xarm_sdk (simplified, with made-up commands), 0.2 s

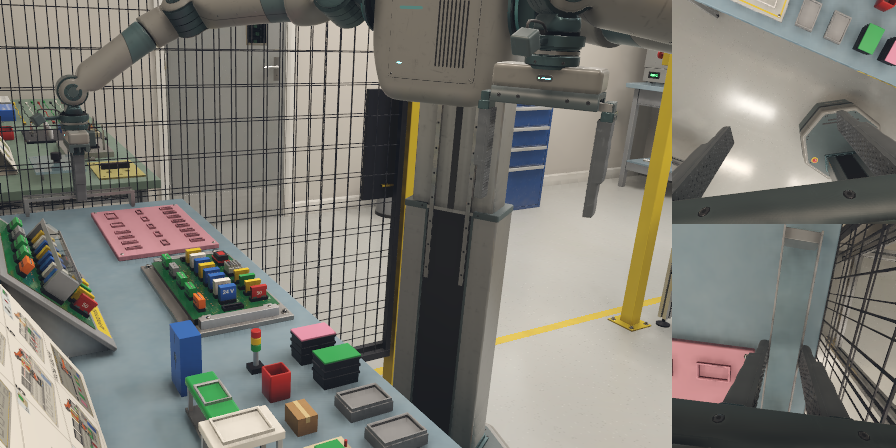R 325 -843 52, 0 0 -100, -51 -86 0, 37. L 542 332 299, 0 0 -100, 0 -100 0, 128. Base. Camera 1381 531 514, -82 -48 -30, -52 86 4
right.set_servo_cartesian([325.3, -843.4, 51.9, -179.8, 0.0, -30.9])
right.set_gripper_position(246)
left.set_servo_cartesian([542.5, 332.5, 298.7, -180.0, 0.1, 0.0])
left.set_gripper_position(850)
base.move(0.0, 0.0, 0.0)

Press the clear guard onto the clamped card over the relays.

right.set_servo_cartesian([332.7, -819.7, 92.9, -179.8, 0.1, -36.5])
right.set_gripper_position(181)
left.set_servo_cartesian([542.2, 332.9, 298.8, -180.1, 0.2, 0.0])
base.move(0.0, -0.2, 0.0)
